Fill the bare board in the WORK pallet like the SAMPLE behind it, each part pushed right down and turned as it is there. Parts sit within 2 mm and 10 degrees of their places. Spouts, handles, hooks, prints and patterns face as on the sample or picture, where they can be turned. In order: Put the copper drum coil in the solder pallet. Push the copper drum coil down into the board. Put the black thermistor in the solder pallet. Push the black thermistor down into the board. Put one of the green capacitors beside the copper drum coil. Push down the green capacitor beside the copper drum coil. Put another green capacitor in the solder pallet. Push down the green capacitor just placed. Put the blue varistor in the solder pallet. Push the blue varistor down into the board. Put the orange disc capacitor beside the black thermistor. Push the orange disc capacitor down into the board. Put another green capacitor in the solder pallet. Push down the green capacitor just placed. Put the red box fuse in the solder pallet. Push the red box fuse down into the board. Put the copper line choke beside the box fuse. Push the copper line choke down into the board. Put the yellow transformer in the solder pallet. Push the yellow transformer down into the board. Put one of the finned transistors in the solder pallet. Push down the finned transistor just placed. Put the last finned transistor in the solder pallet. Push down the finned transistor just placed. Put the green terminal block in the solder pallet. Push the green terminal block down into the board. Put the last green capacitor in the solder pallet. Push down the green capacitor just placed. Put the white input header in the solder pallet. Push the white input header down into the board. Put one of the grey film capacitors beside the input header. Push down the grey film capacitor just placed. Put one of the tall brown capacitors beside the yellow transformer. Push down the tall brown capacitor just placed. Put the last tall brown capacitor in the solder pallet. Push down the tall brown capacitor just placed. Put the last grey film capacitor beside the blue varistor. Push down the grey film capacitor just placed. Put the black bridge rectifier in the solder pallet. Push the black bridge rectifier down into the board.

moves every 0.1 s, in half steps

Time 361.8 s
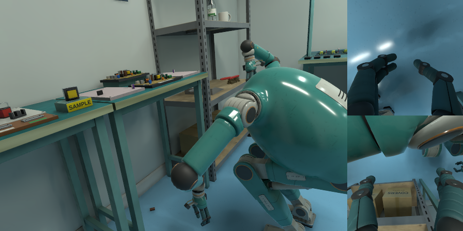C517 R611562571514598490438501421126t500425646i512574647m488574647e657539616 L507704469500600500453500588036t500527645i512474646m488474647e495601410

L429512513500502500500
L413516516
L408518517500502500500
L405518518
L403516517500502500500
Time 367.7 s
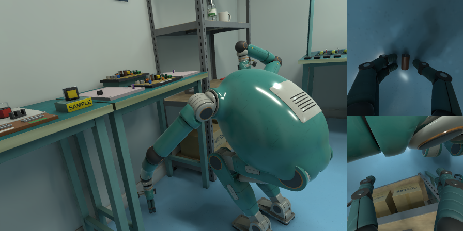C517 R606562584511598487421501438126t500425646i512574647m488574647e661539618 L435730528500600500480500598032t500525645i512476647m488476647e462617485

L500494500
hold
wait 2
Lt500503501i500498501m500497501
Lt500512503i500487503m500487503
Lt500532505i500473504m500468504
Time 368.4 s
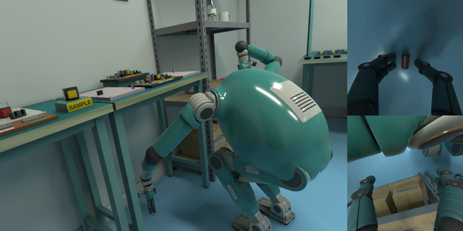C517 R606562584511598487421501438126t500425646i512574647m488574647e661539618 L435730528500600500480500598046t500532647i512469649m488469649e461616485

Lt500542501i500459500m500464502
Lt500534497i500463497m500464497
Lt500521495i500475495m500477495
Lt500510497i500488497m500487496
Lm500494498
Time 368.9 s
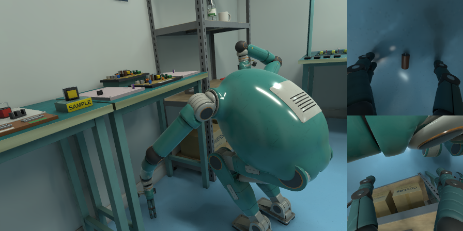C517 R606562584511598487421501438126t500425646i512574647m488574647e661539618 L435730528500600500480500598126t500574646i512427647m488428647e461616485

Lt500501500
Lt500501500
Lt500492499i500509500m500509500
Lt500489499i500512500m500513500
Lt500489499i500511499m500512500
Lt500491499i500510499m500511499
